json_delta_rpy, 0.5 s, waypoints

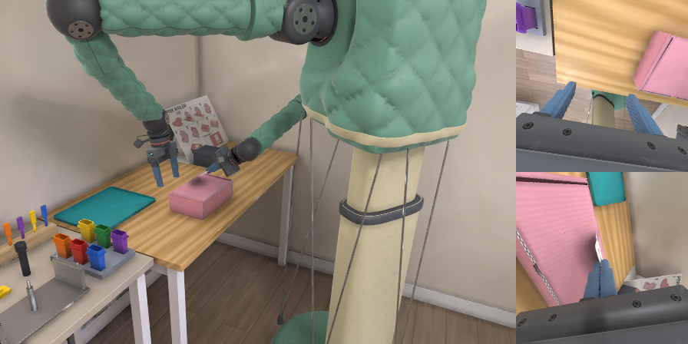R 497 319 150, 67 47 -57, 47 32 82, 0. L 354 537 212, -14 -10 -98, 57 -82 0, 80. Base. Camera -906 921 798, 79 -47 -39, -50 -87 3

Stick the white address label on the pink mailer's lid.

{"right": {"position": {"x": -15.0, "y": -10.9, "z": -35.6}, "rotation": {"roll": 0.3, "pitch": -0.1, "yaw": -0.3}}, "left": {"position": {"x": 0.9, "y": -0.1, "z": 0.3}}}
